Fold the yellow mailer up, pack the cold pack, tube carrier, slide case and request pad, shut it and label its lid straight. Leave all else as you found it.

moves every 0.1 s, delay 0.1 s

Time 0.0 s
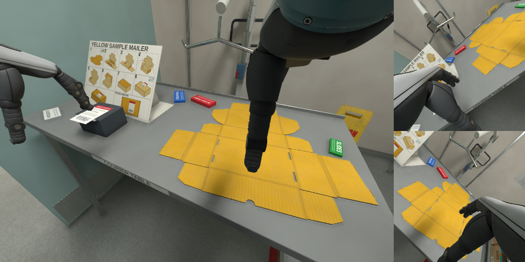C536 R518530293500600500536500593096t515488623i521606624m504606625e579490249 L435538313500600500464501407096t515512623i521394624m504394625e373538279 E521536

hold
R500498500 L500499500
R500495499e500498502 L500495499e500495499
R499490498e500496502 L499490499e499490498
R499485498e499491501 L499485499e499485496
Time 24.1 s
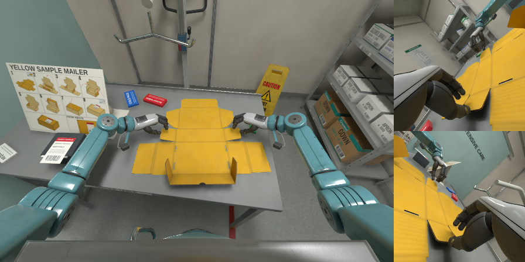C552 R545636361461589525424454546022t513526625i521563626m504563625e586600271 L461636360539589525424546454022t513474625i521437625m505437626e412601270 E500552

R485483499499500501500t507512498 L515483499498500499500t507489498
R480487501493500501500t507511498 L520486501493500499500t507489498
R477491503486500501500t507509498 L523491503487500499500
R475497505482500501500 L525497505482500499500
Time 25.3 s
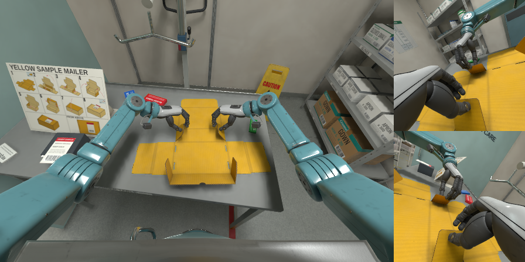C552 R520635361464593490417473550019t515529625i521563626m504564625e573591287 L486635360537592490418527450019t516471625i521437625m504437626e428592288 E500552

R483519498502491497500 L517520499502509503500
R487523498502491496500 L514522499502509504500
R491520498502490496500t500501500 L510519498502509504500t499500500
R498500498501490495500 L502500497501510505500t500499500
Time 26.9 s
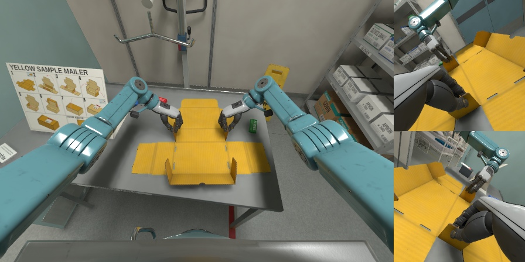C552 R532634357492598483400493506000t515539625i521552626m504554625e569577299 L474633357508598484401507492000t515461625i521448626m504446626e431579298 E500552

Rt504529486i498479490m500491496 Lt504470485i498519491m500509495
Li497520491m500510495
R500501499503500500500m501492496 L500501498503500500500
R500502495510500500500 L500502495510499500500i498520490
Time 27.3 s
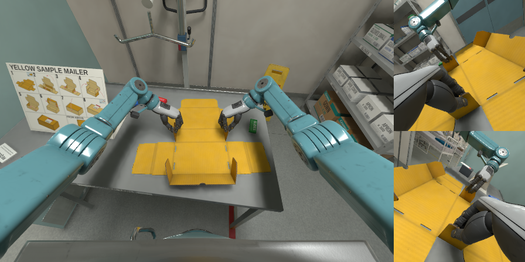C552 R532634357492598485400493506000t514540624i521551626m504553625e570578298 L475634356508598485401507492000t515459624i521448626m503447625e430580297 E500552

R500502490515500500500 L499502490515499500500m502510495
R500502486517500501500 L499502487517500500500
R500503486518500501500 L500503486518500500500
R500504486519500500500 L500504486519500500500
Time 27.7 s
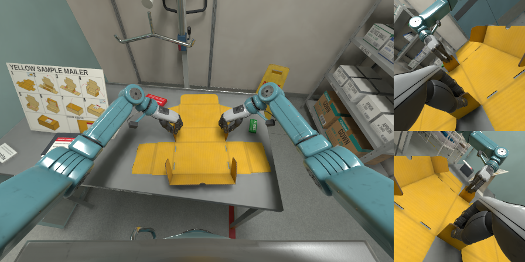C552 R532633354491599509401491505000t514540624i521551626m504553625e581591285 L475633353509599509401509493000t514459624i521448625m505446625e419591286 E500552

R500505485519500500500 L500505485519500500500
R501507484517500500500 L500506484517500501500
R501508483514499500500 L500507483514500501500
R501510482510499500500e515510473 L500509482510501500500
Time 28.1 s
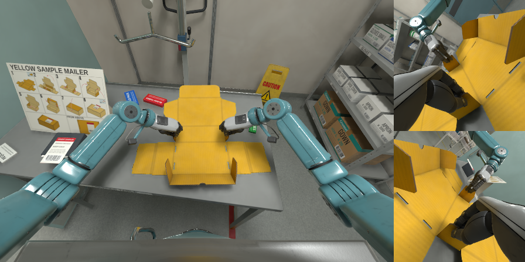C552 R532633349491594533401490502000t514540624i521551626m504553624e589598272 L475633349508594533401510495000t514459624i521448625m505446625e411598274 E500552

R500512482 L499511482
R501514483495500500500 L499513483495500500500
R501517486488500499500 L500515485488500501500
R501519488483500499500 L500517488484500501500
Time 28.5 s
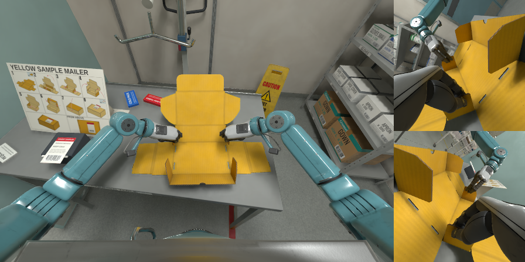C552 R532635343491595531401490502000t514541624i521551626m504553624e592599268 L475636342509595531401511496000t513459624i520448625m505447625e409600269 E500552

R500520490482500500500 L500519490482500500500t507471486
R500522493481500500500 L499520493481500500500
R500520495483500500500 L499516495483500501500
R497512496489500504500t506527487i497478489 L499500496489500504500
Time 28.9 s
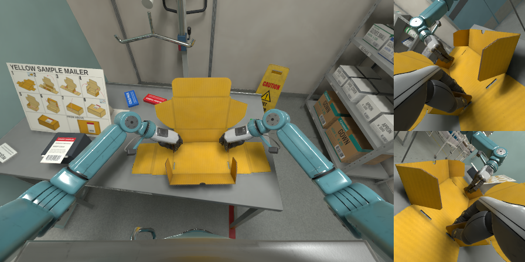C552 R532642338491599508401490505000t514541624i522552626m504553624e589598272 L475642337508599508401509494000t514459624i520448626m505446625e412599273 E500552

R496506495495500508500 L500481496495500509500
R500506494498500512500 L506466498498500513500
R504507496499500516500 L513459500499500516500
R507509498499500517500 L520458501499500517500
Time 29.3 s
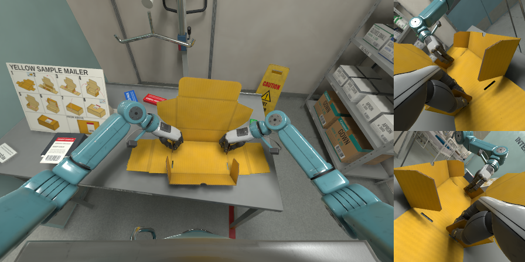C552 R532642337474596505404474506000t514541624i522552626m504553624e589600269 L476630336491599505401491494000t514459624i520448626m505446625e414594281 E500552

R507510498498499517500 L523460501499500517500
R506510498498499517500 L526462501499500516500t507471486
R505510499499500517500 L528464501499500516500
R505510499499500516500 L531465501499500516500e534462534
